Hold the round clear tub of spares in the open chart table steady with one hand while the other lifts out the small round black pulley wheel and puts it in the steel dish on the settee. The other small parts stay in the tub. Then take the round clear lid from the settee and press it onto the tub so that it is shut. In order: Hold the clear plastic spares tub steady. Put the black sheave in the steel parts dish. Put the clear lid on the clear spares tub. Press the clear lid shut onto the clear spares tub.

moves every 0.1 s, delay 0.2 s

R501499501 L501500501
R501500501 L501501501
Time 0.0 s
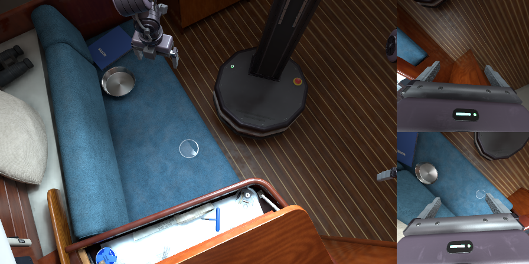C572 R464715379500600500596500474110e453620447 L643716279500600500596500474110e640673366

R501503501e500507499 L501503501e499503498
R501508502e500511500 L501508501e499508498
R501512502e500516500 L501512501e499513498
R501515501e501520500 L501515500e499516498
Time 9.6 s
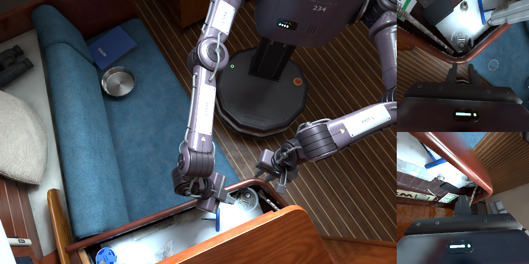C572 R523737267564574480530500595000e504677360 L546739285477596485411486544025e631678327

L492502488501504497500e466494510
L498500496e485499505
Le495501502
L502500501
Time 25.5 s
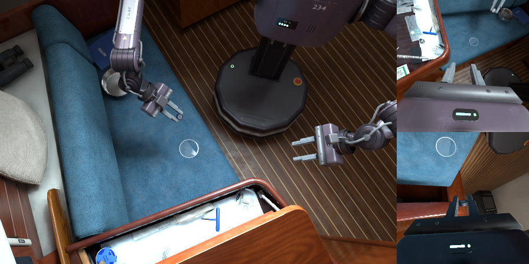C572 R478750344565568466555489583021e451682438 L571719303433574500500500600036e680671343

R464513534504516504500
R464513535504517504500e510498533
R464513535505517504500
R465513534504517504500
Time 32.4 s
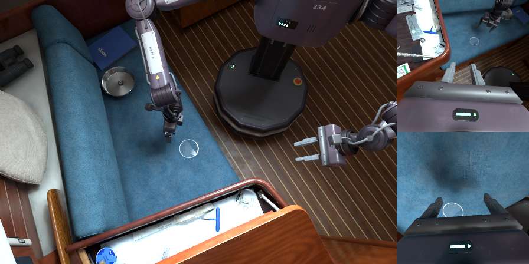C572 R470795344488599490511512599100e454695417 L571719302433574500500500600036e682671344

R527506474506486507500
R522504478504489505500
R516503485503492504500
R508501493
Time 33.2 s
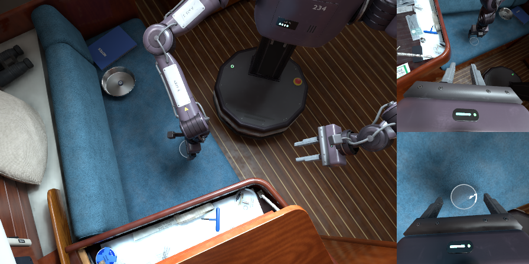C572 R484798328477597496483500599100e467701390 L572719302433574500500500600036e682671344

R499500501
hold
hold
R500499501
hold
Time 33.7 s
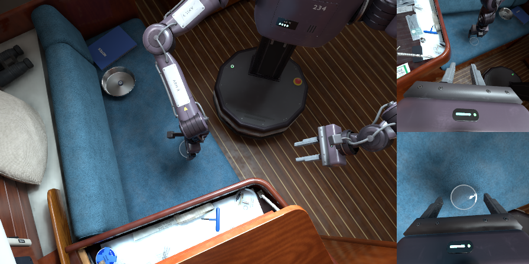C572 R484799328477597496483500599100e467701390 L572719302433574500500500600036e682671344

R500500501500500500492
R501508501
R502516501499499501500
R501519501
R501517501498499501500
R501513501
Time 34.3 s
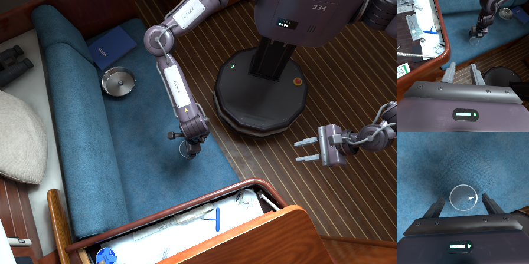C572 R484802328477597496483500598092e468703390 L572719302433574500500500600036e682671344

R501508501
R500505501
R500504501
R500502501
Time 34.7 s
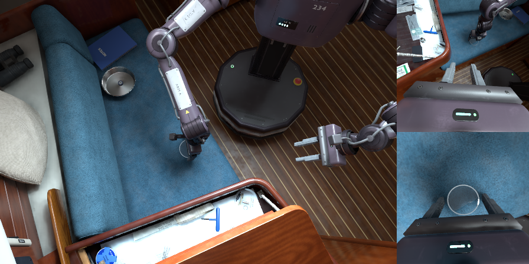C572 R485809328476597494482502598092e469706390 L572719302433574500500500600036e682671344

hold
R500500501500500500491
hold
hold
R500500500500500500491
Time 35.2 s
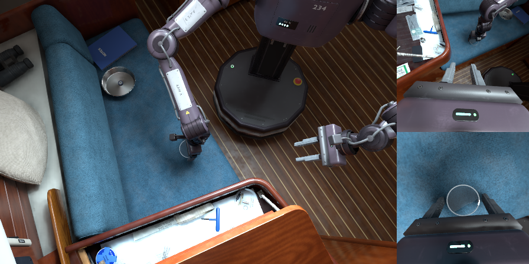C572 R485810328476597494482501598092e469706390 L572719302433574500500500600036e682671344

hold
R500500501499500500491
R500500501
hold
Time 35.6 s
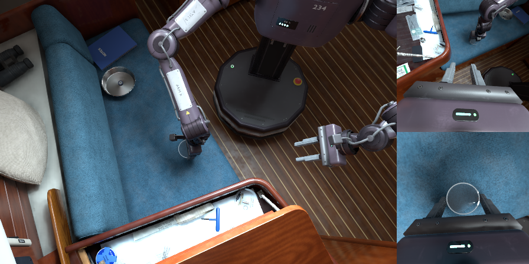C572 R485810328476597494482501598081e470706389 L572719302433574500500500600036e682671344

hold
hold
R500500501500500500510
R500500501500500500508
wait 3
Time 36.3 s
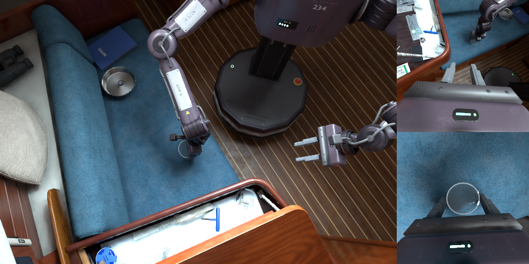C572 R485810328476597494482501598081e470706389 L572719302433574500500500600036e682671344

hold
R498500500
R496499499
R494499499
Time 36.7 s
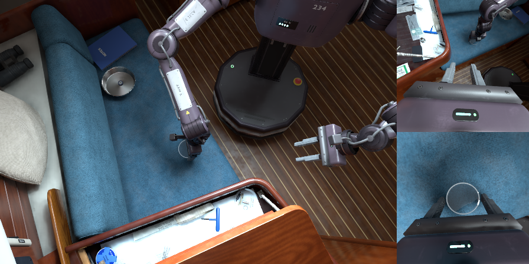C572 R485810328476597494482501598089e470706389 L572719302433574500500500600036e682671344

R497499500
hold
hold
hold
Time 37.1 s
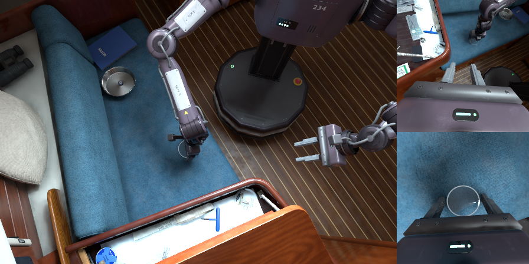C572 R483810328476597494482501598089e469706390 L572719302433574500500500600036e682671344

hold
R501499500
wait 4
R501500501500500500493
hold
hold
hold
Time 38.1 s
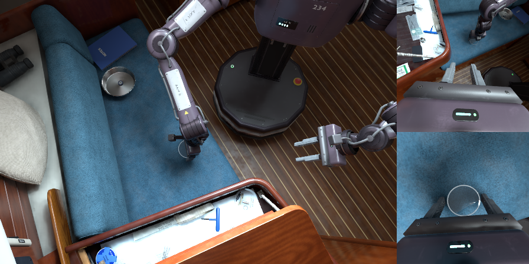C572 R483810328476597494482501598089e469706390 L572719302433574500500500600036e682671344

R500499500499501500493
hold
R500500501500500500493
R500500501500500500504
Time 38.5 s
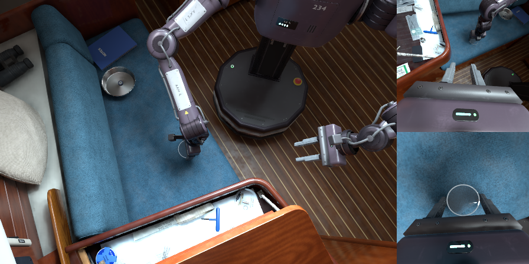C572 R483810328476597494482502598081e469706390 L572719302433574500500500600036e682671344

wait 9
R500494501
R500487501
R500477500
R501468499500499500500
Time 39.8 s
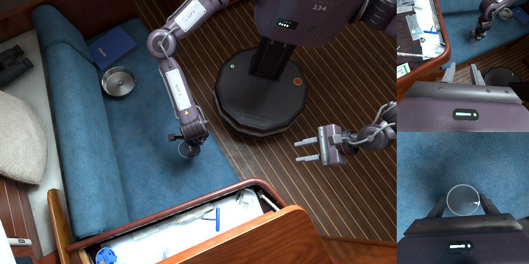C572 R483809328476597494482501598081e469706390 L572719302433574500500500600036e682671344

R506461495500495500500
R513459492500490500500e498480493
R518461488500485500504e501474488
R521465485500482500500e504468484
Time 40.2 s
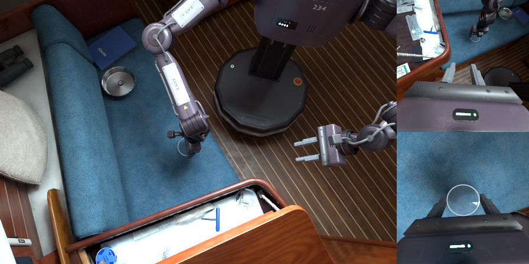C572 R484798328476597494481502598082e466701391 L572719302433574500500500600036e682671344

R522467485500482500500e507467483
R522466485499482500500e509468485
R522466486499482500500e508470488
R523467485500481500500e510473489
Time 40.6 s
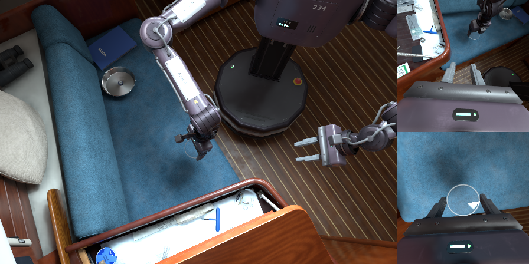C572 R493780321479597487455502589082e467687385 L572719302433574500500500600036e682671344

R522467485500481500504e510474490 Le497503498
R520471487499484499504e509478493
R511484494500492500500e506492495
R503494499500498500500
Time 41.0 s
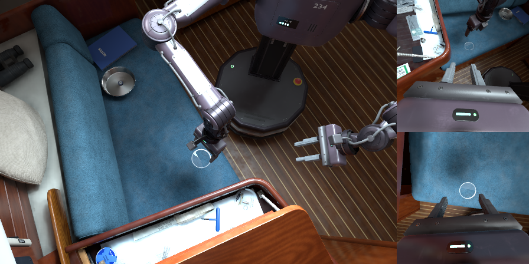C572 R503765313483597481431503573076e471674381 L572719302433574500500500600036e682671344

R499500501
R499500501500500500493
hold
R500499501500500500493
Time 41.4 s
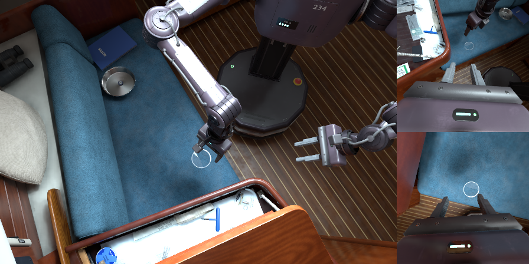C572 R506761312485597479426503567070e472672380 L572719302433574500500500600036e682671344

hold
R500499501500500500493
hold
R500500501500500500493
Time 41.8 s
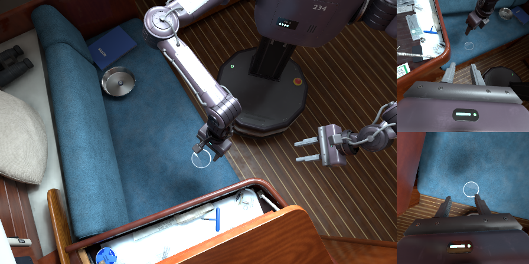C572 R506761312485597480426503567056e472672380 L572719302433574500500500600036e682672344

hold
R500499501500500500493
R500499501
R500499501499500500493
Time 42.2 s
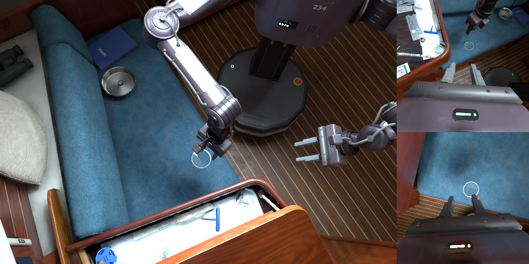C572 R506761312485597480426502567042e472672380 L572719302433574500500500600036e682671344

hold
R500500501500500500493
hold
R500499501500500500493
